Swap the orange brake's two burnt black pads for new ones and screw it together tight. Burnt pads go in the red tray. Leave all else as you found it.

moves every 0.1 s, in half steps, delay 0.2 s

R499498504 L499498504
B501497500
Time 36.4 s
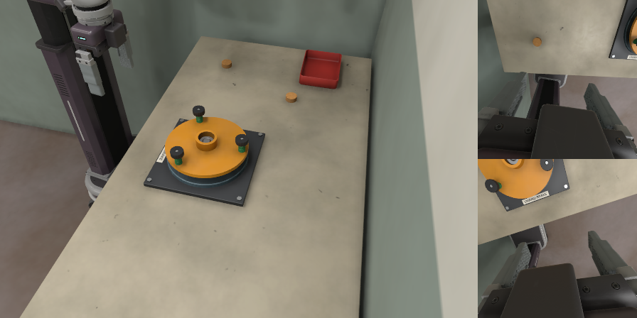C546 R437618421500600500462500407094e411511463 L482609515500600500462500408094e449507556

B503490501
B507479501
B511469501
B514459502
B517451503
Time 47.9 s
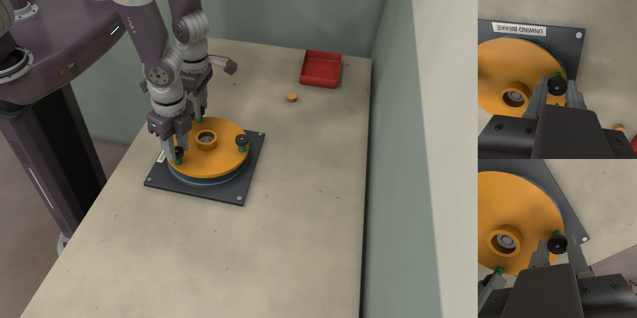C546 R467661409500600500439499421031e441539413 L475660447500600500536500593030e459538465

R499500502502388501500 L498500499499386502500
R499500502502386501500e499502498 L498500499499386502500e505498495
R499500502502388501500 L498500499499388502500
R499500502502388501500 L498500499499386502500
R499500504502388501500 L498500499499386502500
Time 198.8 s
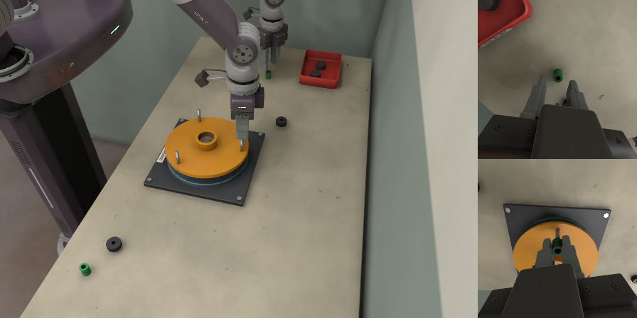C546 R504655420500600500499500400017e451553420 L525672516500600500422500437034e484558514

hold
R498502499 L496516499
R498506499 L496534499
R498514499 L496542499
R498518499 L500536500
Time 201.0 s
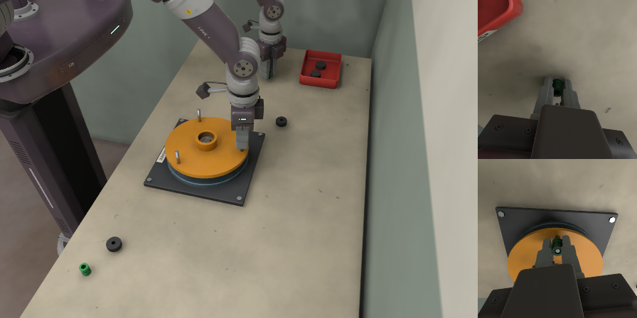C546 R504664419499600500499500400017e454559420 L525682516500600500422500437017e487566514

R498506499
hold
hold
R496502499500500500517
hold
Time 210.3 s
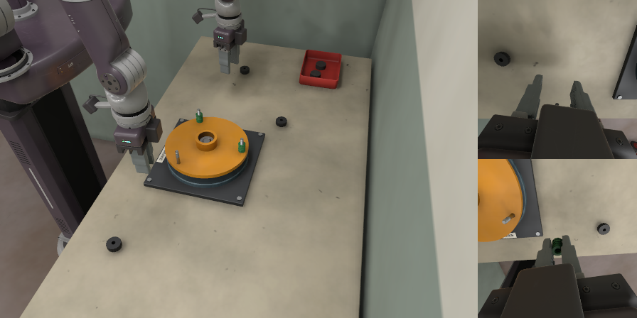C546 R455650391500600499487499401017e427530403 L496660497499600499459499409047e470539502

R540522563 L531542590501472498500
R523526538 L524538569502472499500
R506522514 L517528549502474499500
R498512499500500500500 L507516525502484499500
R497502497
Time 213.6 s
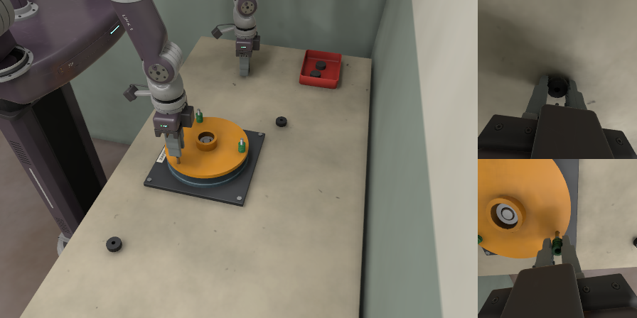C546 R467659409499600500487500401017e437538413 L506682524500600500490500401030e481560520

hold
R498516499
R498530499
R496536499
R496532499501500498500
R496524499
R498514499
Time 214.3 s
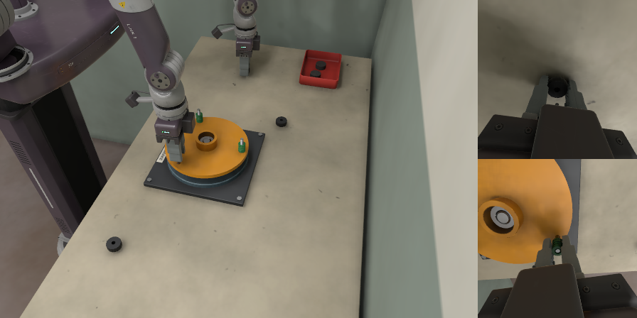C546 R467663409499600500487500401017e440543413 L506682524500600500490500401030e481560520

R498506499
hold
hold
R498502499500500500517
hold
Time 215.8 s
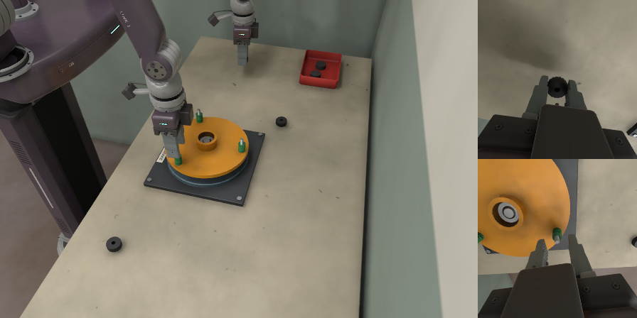C546 R466656408500600500488500401047e436537413 L504667518500600500491500400030e477548517

R450508419499462502500 L460454397499498502500
R448520419499462502500 L457462396
R448524421500462500500 L457468396
R447528423500462500500 L457472396
R449530423498462499500 L455476394
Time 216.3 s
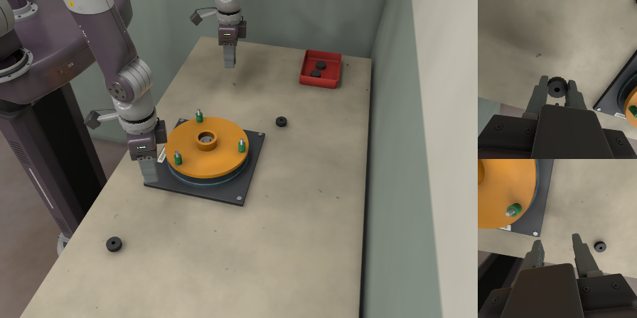C546 R454656389500600500521500402047e430534401 L493655493500600501492501400030e467535500

R451536422498462501500 L454480391498498501500
R451540424498462501500 L454484391
R455542431498464499500 L456490392
R459540441498462499500 L455498394
R471534454498462499500 L460512406498498499500
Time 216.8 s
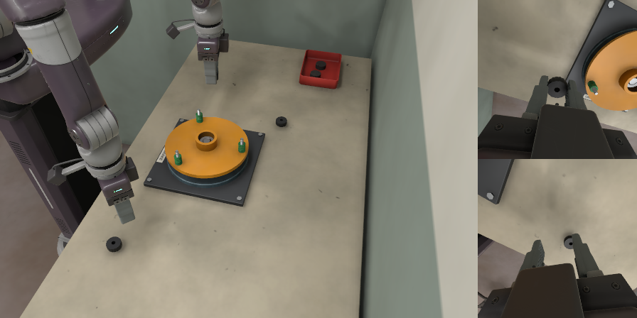C546 R442665369500600501552501415047e425541385 L482650465500600501493501400030e457531484

R479528471498464499500 L467524424
R489516487498478501500 L481526457
L492522485
L498512501498500501500
hold
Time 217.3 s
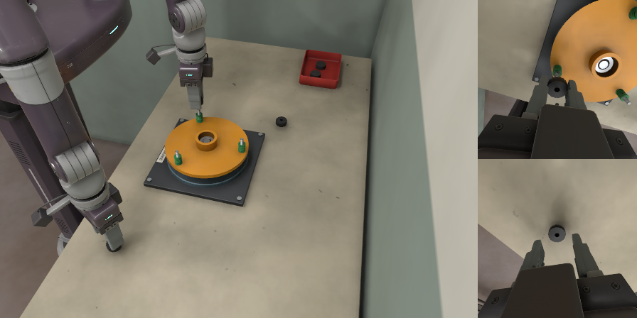C546 R436672360500600500573500432047e423548375 L475654447500600501494501400030e452535470

hold
hold
hold
hold
R499496504 L501498504
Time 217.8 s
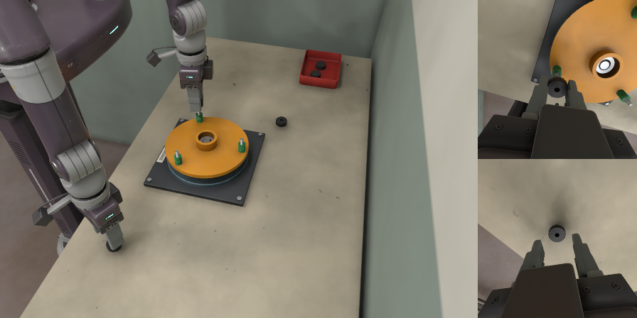C546 R436672360500600500573500432047e423548375 L474655447500600500493500400030e453536470

R500496506
hold
L499500504
hold
hold
R498516501 L498502501
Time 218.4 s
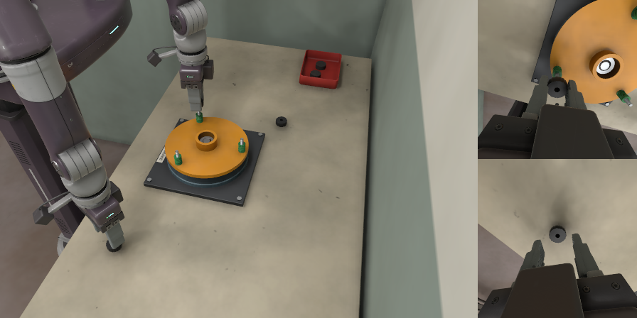C546 R436672360499600500573500432047e423548376 L475655447500600500494500400030e453536470

R499534502 L497506503
R499542502 L499514502
R499536502 L499518502
R499526502 L499514504
R499514502
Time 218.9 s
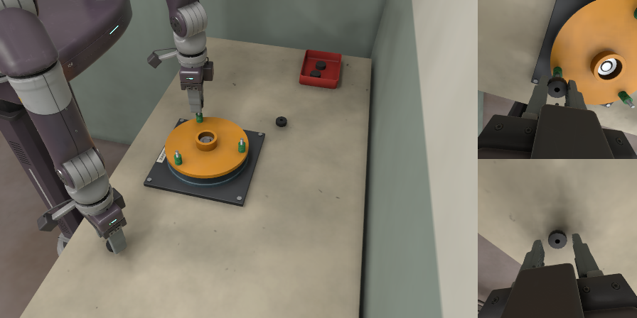C546 R436678360499600500573500432047e425553374 L475657447500600500494500400030e454538469

hold
hold
R499498502501500498460
R499498502501500498460
R499498502500500500468
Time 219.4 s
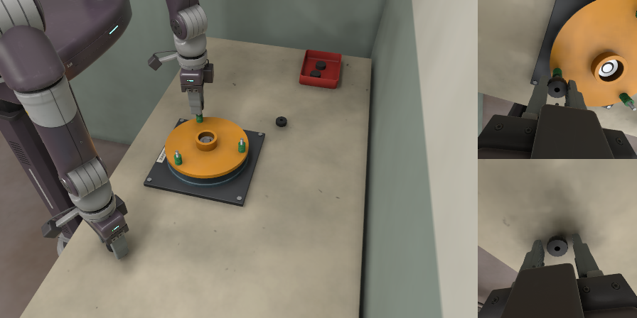C546 R436682360500600500573500432047e426557373 L475658447500600500494500400030e454538469

hold
hold
hold
R499480502 L499494504
R501458504500498500500 L499482504
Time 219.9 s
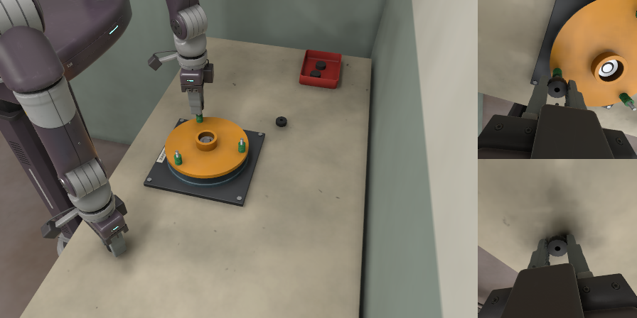C546 R436682360500600500573500432031e425557372 L475658447500600500494500400030e454538469

R509430519500484500500 L499480502
R518412540500470500500 L497488503
R533414559500462500500
R543428575502460501500
R553442586502460501500
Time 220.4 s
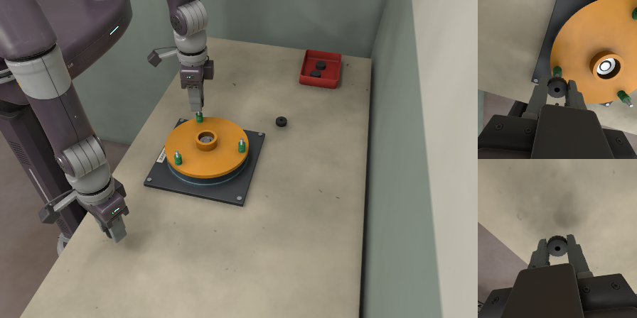C546 R438670364500600499580499440031e424546379 L475655447500600500494500400030e453536470

R556452590502462501500
R556460595502462501500
R556466595502462501500
R558474597502460499500
R558482597502460499500
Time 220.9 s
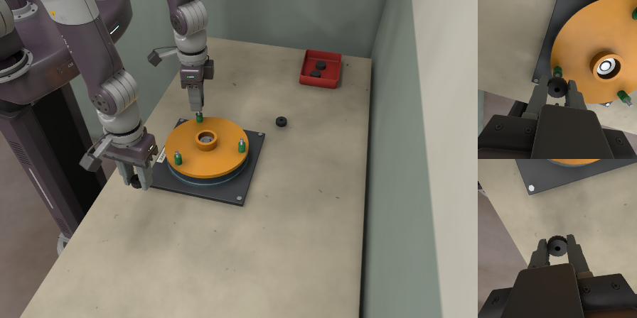C546 R452655385499600499596500471031e428533398 L475655447500600500494500400030e453536470

R554498588502460499500
R544512573502456501500
R525514544502434499500
R510506517502412499500
R499500502501398498500
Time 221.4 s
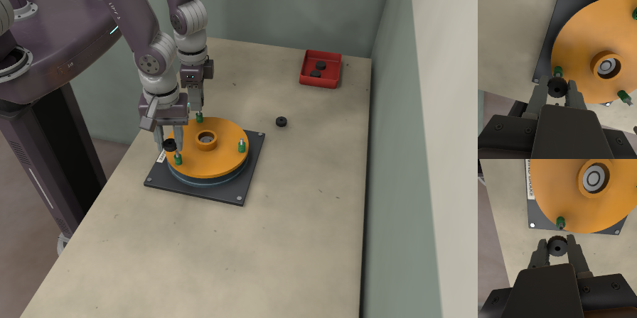C546 R465652405499600499600501502031e434534413 L475655447500600500494500400030e453536470

R498498499501398498500
R498498501500396500500
R499500502500404500500
R499506502500438500500
R499512502500476500500
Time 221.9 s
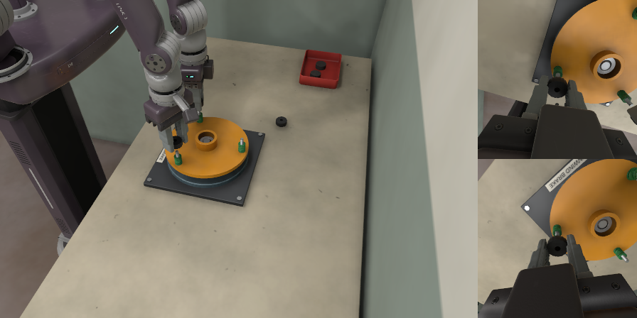C546 R467653409500600500559500581031e435534414 L475655447500600500494500400030e453536470

hold
R498502501
hold
hold
R498502499 L498502499
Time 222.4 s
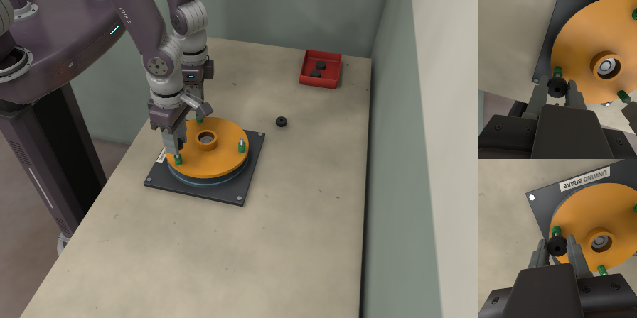C546 R467655409500600500535500594031e436536414 L475655447500600500494500400030e453536470

R498506499 L498506499
R498514499 L498514499
R498518501 L498518501
R498514501 L498514501
hold
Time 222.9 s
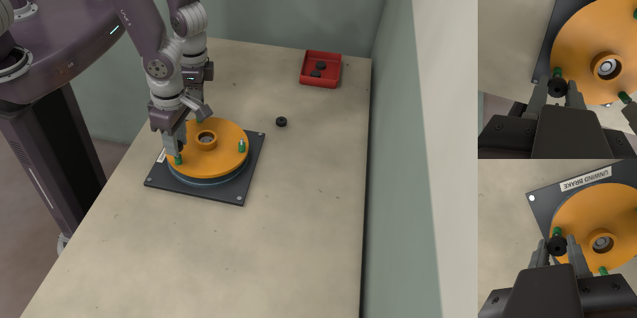C546 R467657409500600500535500594031e437537413 L475657447500600500493500400030e454538469

hold
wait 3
R498498499
hold
hold
R500498500
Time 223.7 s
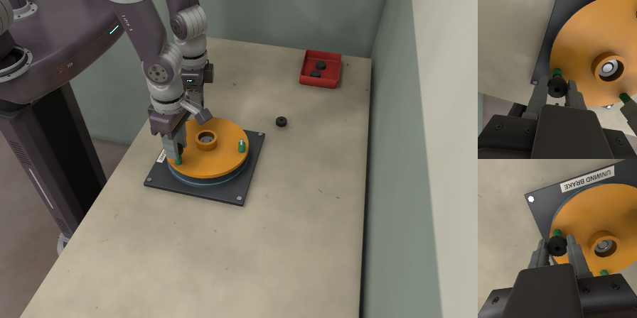C546 R467659409500600500535500594031e438539413 L475658447500600500494500400030e454538469

hold
L499504502
L499492502
L499480502
L498480501
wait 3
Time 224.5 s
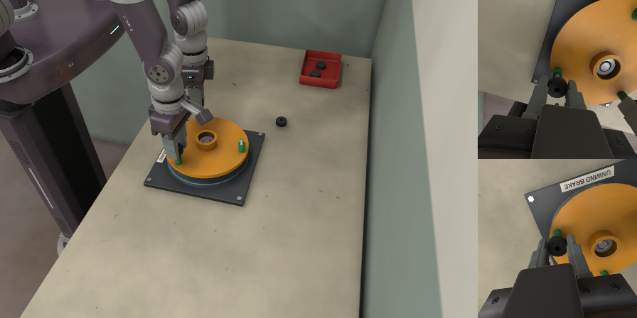C546 R467659409500600500535500594031e438539413 L475655447500600500494500400030e453536470

hold
hold
L500502500
L502506499
L502514501
L500520500
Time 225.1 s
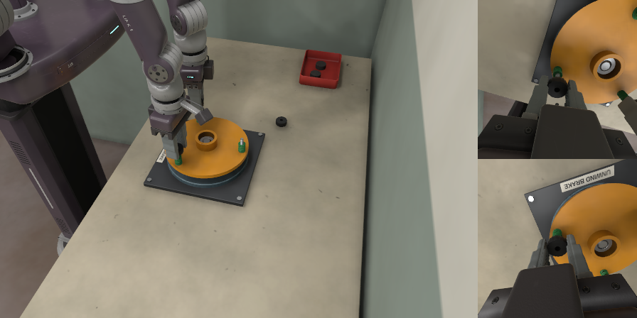C546 R467659409500600500535500594031e438539413 L475656447500600500494500400030e453537470

hold
L498504501
hold
hold
hold
hold
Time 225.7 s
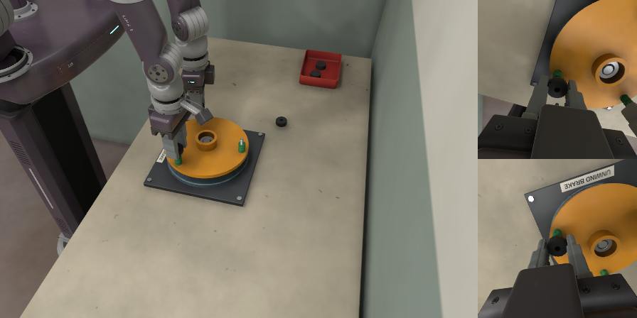C546 R467659409500600500535500594031e438538413 L475659447500600500494500400030e454539469

L498498499
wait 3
R498506499 L498508499
R498514501 L500514500
L499510502
R498504499500506500500 L500502500498508499500
R498502499500544500500 L500500500498544499500
R498502499500586500500 L500500500498586499500
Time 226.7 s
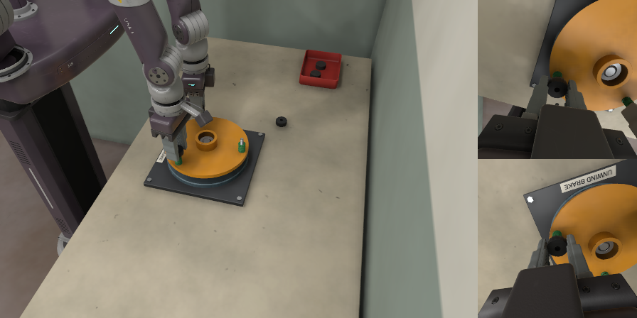C546 R467661409500600500535500594031e439540413 L475661447500600500493500400030e455541468

R498502499500608500500 L500500500498608499500
R500502500500612500500 L500500500498612499500
R500502500500614500500 L500500500498614499500
R500502500498614499500 L501500498500612500500
R500502500498614499500 L499500498500612500500
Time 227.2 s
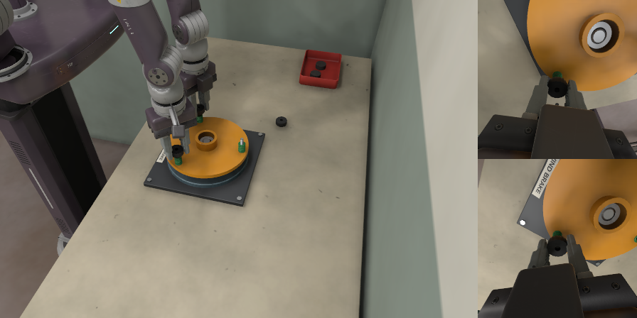C546 R467661409500600500587500549031e439540413 L475661447500600500430500429030e455541468

R500502500500614500500 L499500498498612499500
R500502500500614500500 L499500498500612500500
R500502500500614500500 L499500498500612500500
R500502500500616500500 L499500498500614500500
R500502500498614499500 L498500499500612500500
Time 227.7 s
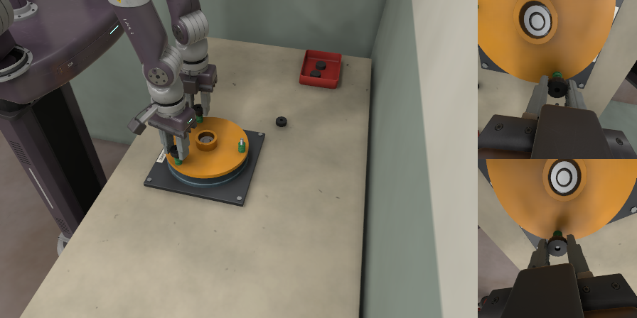C546 R467661409500600500588500452031e439540413 L475661447500600501402500521030e455541468

R500502500498614499500 L498500499500614500500
R500502500500614500500 L498500499500614500500
R500502500500614500500 L498500499500612500500
R500502500498614499500 L496500499500612500500
R500502500498614499500 L496500499500612500500
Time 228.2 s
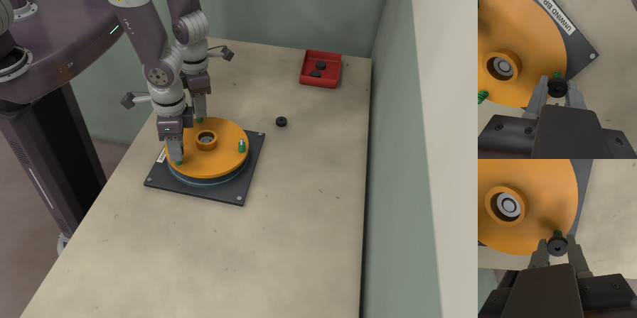C546 R467661409500600500495500400031e439540413 L475661447500600500477500597030e455541468

R500502500498606499500 L498500499500606500500
R500502500498568499500 L498498499500566500500
R500500500498528499500 L498498501500526500500
hold
hold
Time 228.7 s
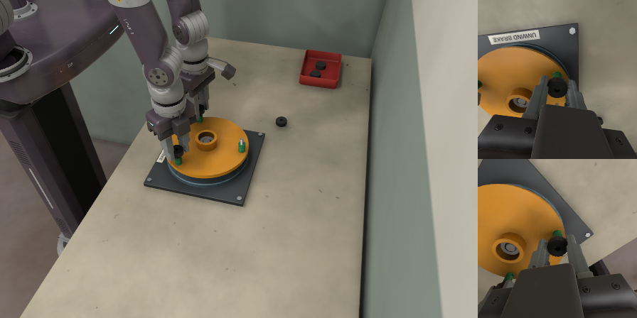C546 R467661409500600500425500434031e439540413 L475661447500600500554500584030e455541468

R501502498498500499510 L498498501500500500511
hold
R498500499
hold
R498498501500494500500 L498500501500492500500
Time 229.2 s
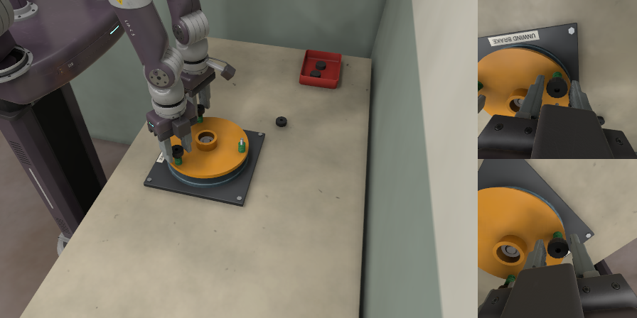C546 R467661409500600500424500435041e439540413 L475661447500600500555500584041e455541468

R498498501500454500500 L498500499500454500500
R498498501500412500500 L498498499500412500500
R499498502500388500500 L498498501500388500500
R499500502500384500500 L498498501500384500500
R498500501502384501500 L499500502500384500500
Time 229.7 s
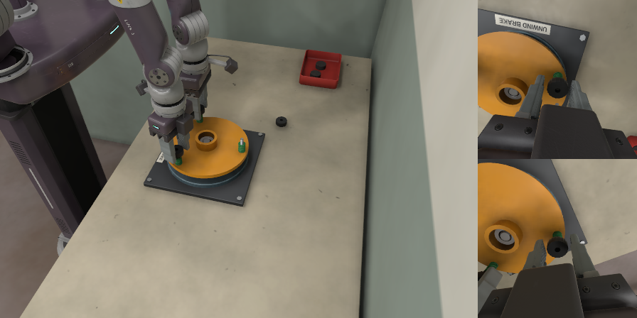C546 R467661409500600500457500410041e439540413 L475661447500600500516500599041e455541468

R498498501502384501500 L499498502500384500500
R498498499500384500500 L498498501500384500500
R498498499500386500500 L498498499500386500500
R498498501500386500500 L498500499500384500500
R499498502500386500500 L499500502500384500500
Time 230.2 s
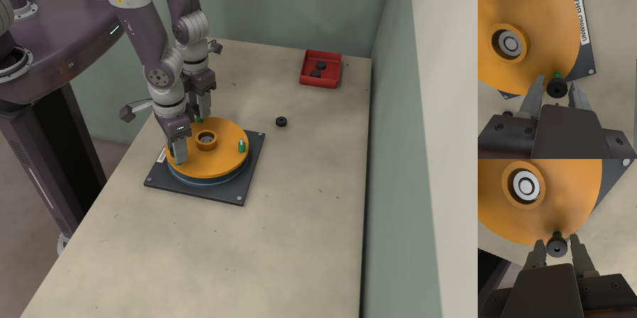C546 R467661409500600500557500418041e439540413 L475661447500600500422500563041e455541468

R499498502500384500500 L499498502500384500500
R499498502500384500500 L498498501500386500500
R498498501500384500500 L498498501500386500500
R498500499500386500500 L498498501500384500500
R498500499502384501500 L498498501500384500500
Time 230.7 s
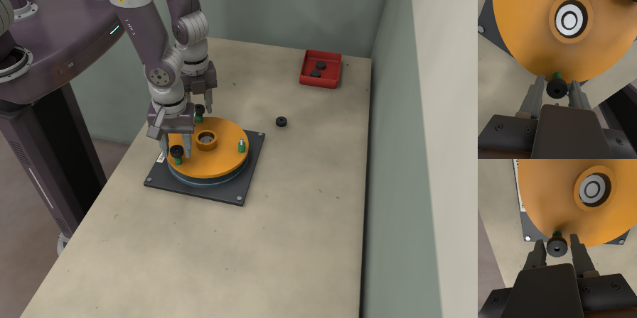C546 R467661409500600500600500508041e439540413 L475661447500600500407500464041e455541468

R498498501502392501500 L498500499500392500500
R499498502501430498500 L500500500500430500500
R499498502501474498500 L499498502
L498498501498496499500
R498498501500500500460 L498498501498500499460
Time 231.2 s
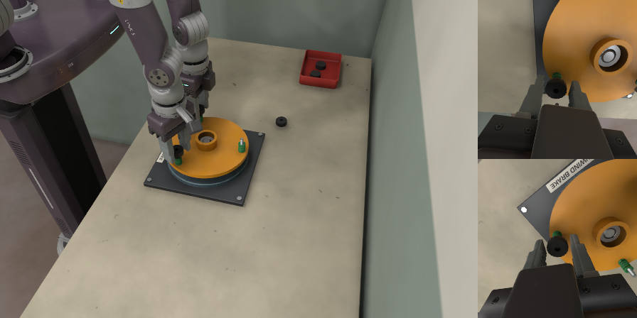C546 R467661409500600500561500579041e439540413 L475661447500600501464501407041e455541467

hold
hold
hold
R498498499500508500500 L498498499500508500500
R498498499500548500500 L498498499500546500500
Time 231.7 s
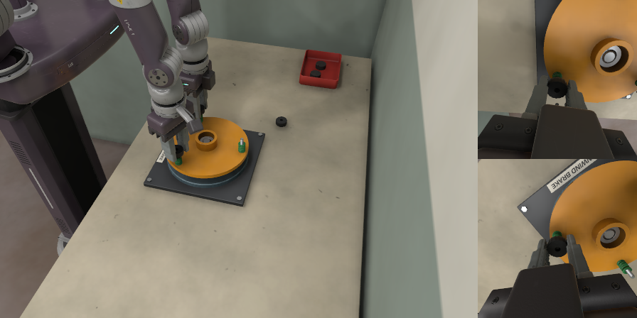C546 R467661409500600500561500579031e439540413 L475661447500600500464500407031e455541468

R498498499500590500500 L498498499500590500500
R500498500498610499500 L498498499500610500500
R499498502498614499500 L498498499500614500500
R499498502500616500500 L498498499500616500500
R499498502500616500500 L498498499500616500500
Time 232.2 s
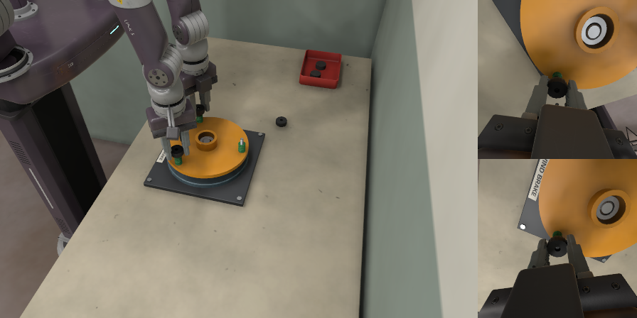C546 R467661409500600500593500538031e439540413 L475661447500600500422500437031e455541468

R500498500500614500500 L498498499500616500500
R500498500500616500500 L498498499500616500500
R500498500500616500500 L498498499500614500500
R500498500500616500500 L498498499500616500500
R500498500500616500500 L498498499500616500500
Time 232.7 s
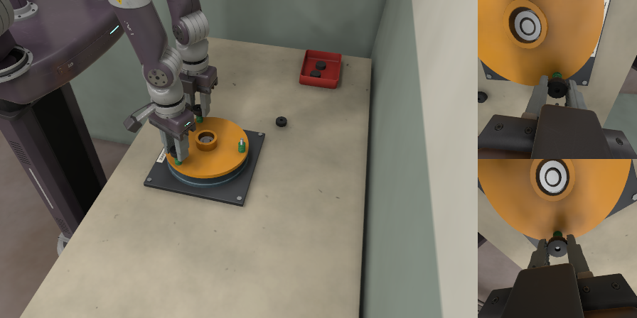C546 R467661409500600500572500431031e439540413 L475661447500600500411500546031e455541468

R500498500500616500500 L498498499500616500500
R500498500500614500500 L498498499500614500500
R500498500500616500500 L498498499500616500500
R500498500500614500500 L498498499500616500500
R500498500499608502500 L498498499500610500500
